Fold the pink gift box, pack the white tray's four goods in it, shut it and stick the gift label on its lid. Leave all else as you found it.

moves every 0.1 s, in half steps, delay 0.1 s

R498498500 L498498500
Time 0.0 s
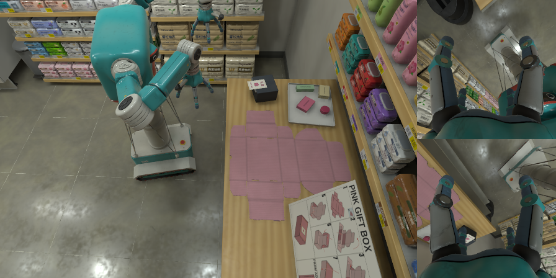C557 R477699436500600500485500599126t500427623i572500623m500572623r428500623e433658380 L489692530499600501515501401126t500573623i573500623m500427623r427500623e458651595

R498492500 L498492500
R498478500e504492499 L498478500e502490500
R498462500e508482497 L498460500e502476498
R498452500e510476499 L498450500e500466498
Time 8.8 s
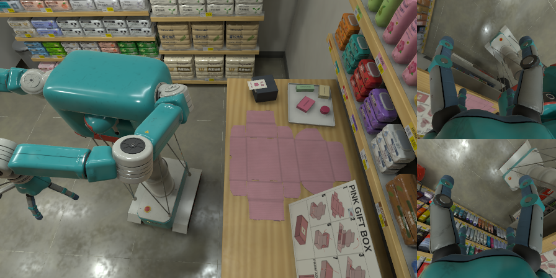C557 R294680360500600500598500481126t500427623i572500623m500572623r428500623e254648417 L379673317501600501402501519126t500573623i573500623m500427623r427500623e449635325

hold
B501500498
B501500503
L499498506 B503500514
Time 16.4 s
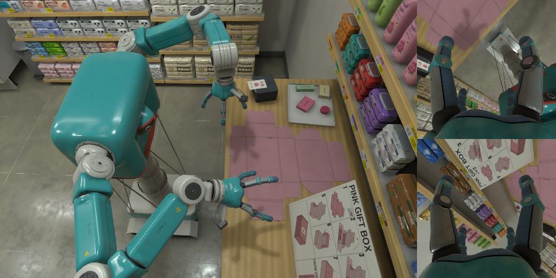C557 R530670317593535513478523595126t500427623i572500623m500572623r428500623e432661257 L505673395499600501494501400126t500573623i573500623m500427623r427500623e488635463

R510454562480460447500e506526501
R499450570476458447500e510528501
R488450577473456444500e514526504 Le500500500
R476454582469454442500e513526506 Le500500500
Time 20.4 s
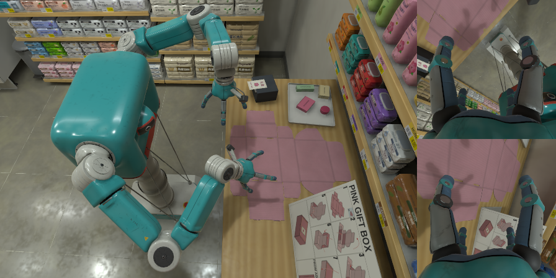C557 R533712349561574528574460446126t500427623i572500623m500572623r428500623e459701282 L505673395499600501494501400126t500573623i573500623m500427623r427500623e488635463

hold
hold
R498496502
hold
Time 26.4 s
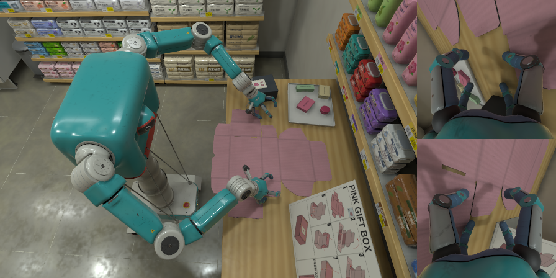C557 R545751348560576527575460447080t500453623i547500623m500547623r458500623e456714290 L557750448561576476422552466077t500544623i546500623m500454623r454500623e480681511

R443506503r489500500 L439506502502508502500t500510500
R453506502r489500500 L451506502
R462506501r488500500 L459506503t500511500
R476506501 L473506503t500511500
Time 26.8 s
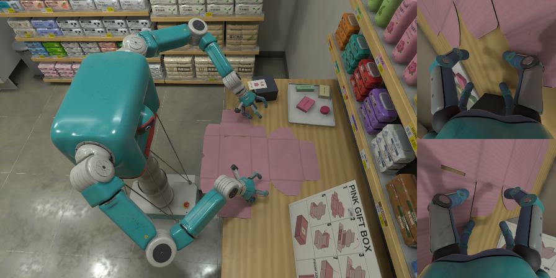C557 R535750348559576526575460447080t500453623i547500623m500547623r457500623e450715286 L547750449559576474420552468077t500544623i546500623m500454623r454500623e476681517

Rr487500500 Lt500512500
Rr487500500 Lt500512500
Rr486500500 L496506500t500512500
Rr485500500 Lt500513500
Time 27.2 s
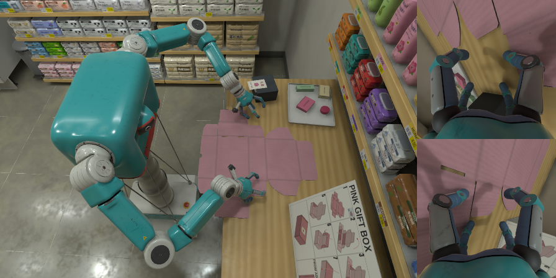C557 R534750349559576526575460447080t500453623i547500623m500547623r457500623e450716286 L546750449559576474420552468078t500545623i546500623m500454623r454500623e475681518

hold
R498502500r484500500 L496504500t500513499
R513480494r484500499 L495482495t500513499
R528454485r484500499 L495456491
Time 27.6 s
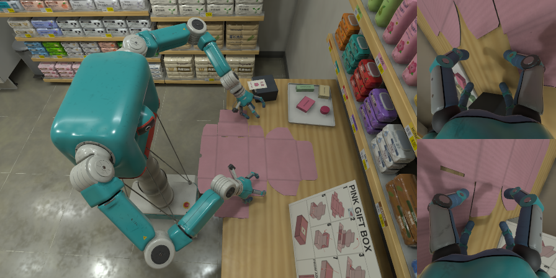C557 R535749348558577526575461447080t500453623i547500623m500547623r449500624e451714285 L546749449559577474420551469085t500552623i546500623m500454623r454500623e475680518

R536458484506504503500r495500499 L500450486t500505500
R532480488509508505500r507500500 L496462483t500493501
R530494490515516508500r511500501 L492480481500498502500t500490501
R530498490523522511500 L487492474500496502500t500491500
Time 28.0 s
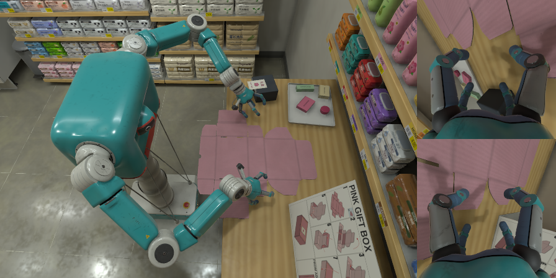C557 R543744345557577528573468439080t500453623i547500623m500547623r448500623e455711287 L545741445559577475420551468084t500552623i546500623m500454623r454500623e476676517

R530498490532528516500 L480496467500494504500
R528498489538534519500r503500500 L474498465499492506500
R526498489545542524500e505518525 L469498458501490508500t500499500
R524500489553550529500e504522529 L462500453501488510500
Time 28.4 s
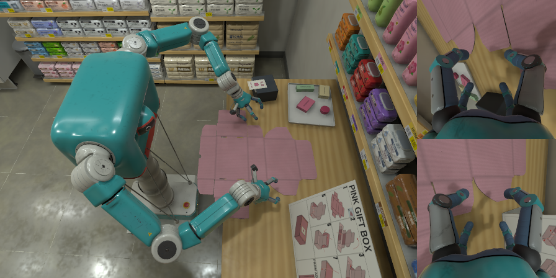C557 R549744343554576535556499417080t500453623i547500623m500547623r453500623e457713291 L540741437557580478420547464080t500547623i546500623m500454623r454500623e480678512

R524500489560556534500e502520529 L458500450501486510500
R524500489566560537500e500520530 L454500448500486512500
R521502491570566537500 L452500448500486512500
R521502491574568540500 L450502445500484512500
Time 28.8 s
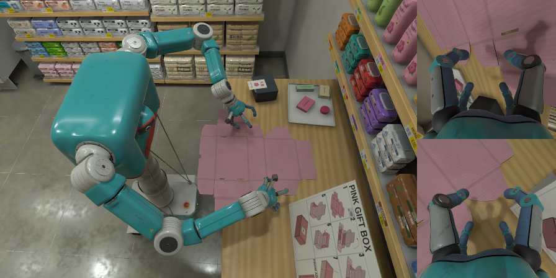C557 R554745341553570547507552415080t500453623i547500623m500547623r453500623e457718298 L530742426551584485420540455080t500547623i546500623m500454623r454500623e484681503

R519500490574568540500 L448502445500482514500
R517500492572566539500 L450502447500482514500
R515502494566562537500 L452502450500484512500
R515502494560556534500e492524533 L452504452500486512500
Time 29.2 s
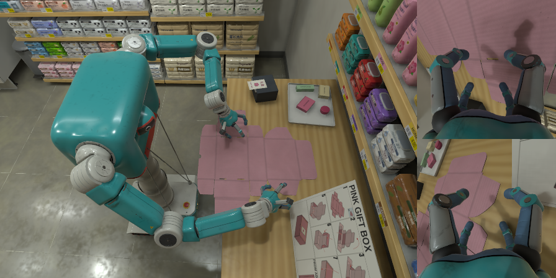C557 R559746340560559554454581463080t500453623i547500623m500547623r453500623e455723304 L519743414544589492423533445080t500547623i546500623m500454623r454500623e488684491

R513500494553548529500 L455504454500486512500
R510500497545542524500 L459504459500486512500
R508500497538536521500 L462504463499488510500
R506500497530528516500 L468506470499490508500
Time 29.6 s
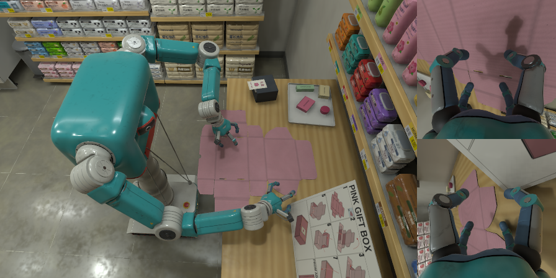C557 R562747339567552552434574511080t500453623i547500623m500547623r453500623e454726309 L510745405537593496427526437080t500547623i546500623m500454623r454500623e490687480

R504498499523520511500 L475506477499492506500
R502498498515514508500 L482506482500494504500
R500498500507508505500 L489510489
R500496500504504502500 L492516497
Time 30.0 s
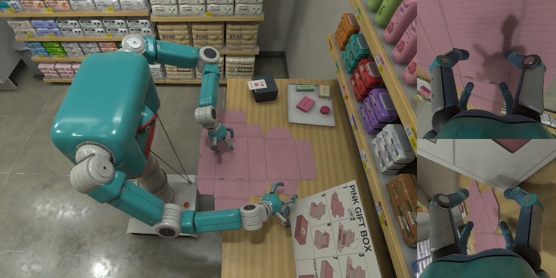C557 R563747338570551551431567528080t500453623i547500623m500547623r453500623e454727311 L506747401534594497429524434080t500547623i546500623m500454623r454500623e489690475

L496524500500500500500
L498530500
L498526500
L500516500
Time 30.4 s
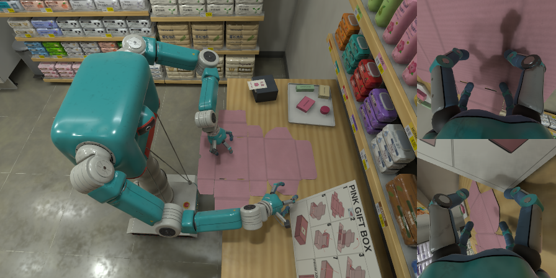C557 R563747338570551551431567529080t500453623i547500623m500547623r453500623e454727311 L505753401534594497429524434080t500547623i546500623m500454623r454500623e488693475

R500498504 L500510500500500500500
R503498508
R513500528
R524502547
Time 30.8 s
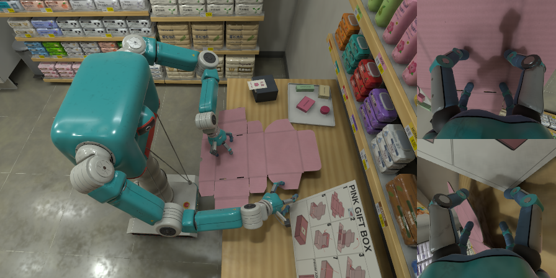C557 R564747341570550551431567529080t500453623i547500623m500547623r453500623e455727313 L505754401534594498429524434080t500547623i546500623m500454623r454500623e488693475

R527502554 Lr499500501
R522500551 L502498500500500504500
R510496535501498494500 L522496501503500525500
R499490522501494488500 L546494500504500549500
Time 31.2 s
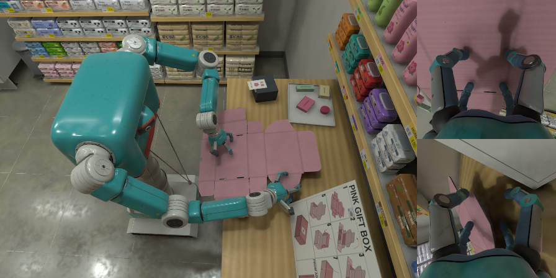C557 R569747352570549551432568528080t500453623i547500623m500547623r453500623e460724319 L507754401526597499427519434080t500547623i546500623m500454623r453500623e489692474

R492482513502488480500 L549494496502500551500
R491474511503482474500e488512502 L535500494499500538500
R487468508504480468500e490510501 L516508498499500520500
R485464508504476466500e492506497 L504518502501500506500
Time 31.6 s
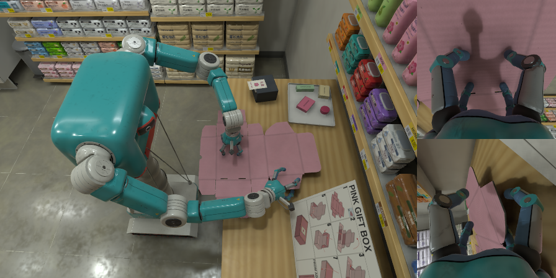C557 R567743355571534561443579522081t500453623i547500623m500547623r453500623e457727319 L514754400497600500425497434079t500547623i544500623m500454623r453500624e489691468

R481462508499470462500e499498494 L500518502i503500501
R479458507495462457500e509490493 Lm500498501r501500499
R473456507498458453500m500497501 Li504500501
R467458504500456452500 Lm500498502
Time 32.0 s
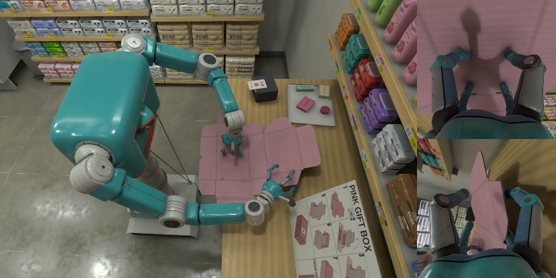C557 R562734357559514579467594509083t500453623i547500623m500550623r453500623e459725318 L514755400497600500425498434079t500547623i544500623m500454622r453500623e489691467

R458466497508458455500m500495501 Li505500501
R451474490515460458500m500494500 Li506500501m500497502
R445476491513466459500
R444474499503472462500m500496499 Li506500501m500496502
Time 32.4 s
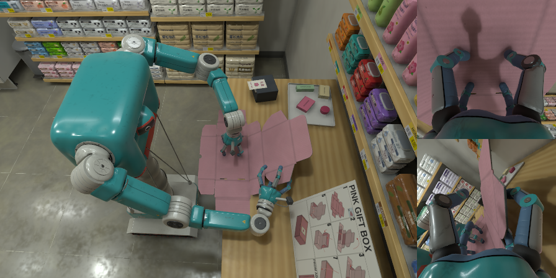C557 R551727356534490593497599512080t500453623i547500623m500546624r453500623e463721316 L514754400498600500425498434078t500547623i545500623m500455623r454500623e489691467

R443472505493480459500 Li507500501
R443472507489486456500 L500514504500500504500m500495502
R436478508488486454500 Li507500501
R432484510484482454500 Lm500494502
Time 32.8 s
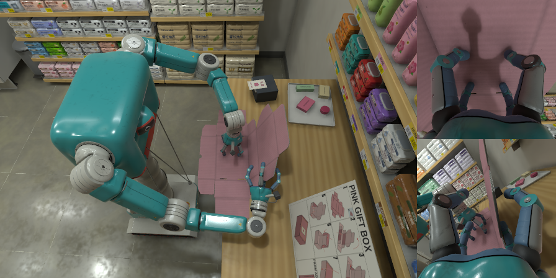C557 R538722357518488598530595506079t500453623i547500623m500546623r453500623e457726315 L514754400498600500425498434078t500547623i546500623m500456623r454500623e489691467

R432488510481480455500m500499500e474520495
R436490508483482460500 Lm500493501
R467494504 Lm500492501
R506500499501500504500 Li506500500
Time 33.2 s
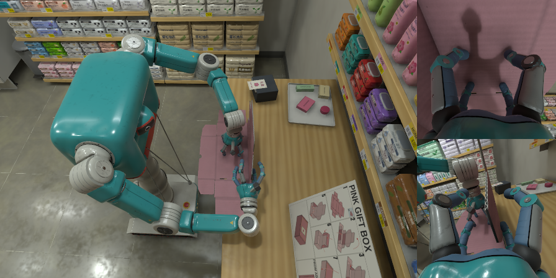C557 R525720358504496600554584501081t500453623i547500623m500547623r453500623e452729313 L514754400498600500425498434078t500547623i547500624m500456623r454500623e489691467

R551504496514512532500 Lm500491501
R584510492523522555500
R588520489522522563500 Li504500500m500490501
R580528490516518563500
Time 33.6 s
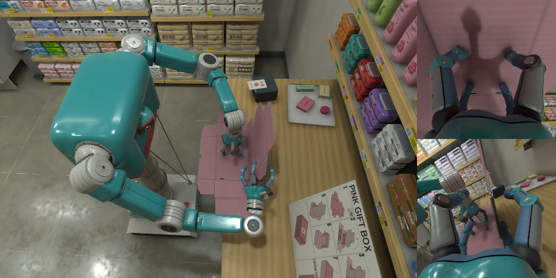C557 R540722357519487597524597508078t500453623i547500623m500545623r453500623e459724315 L514754400498600500425498434078t500547623i549500623m500455623r454500623e489691467

R578530492511522558500m500501500 Li503500500
R577528496506528551500 Li502500500m500489501
R552518501502520532500
R522506501500508514500
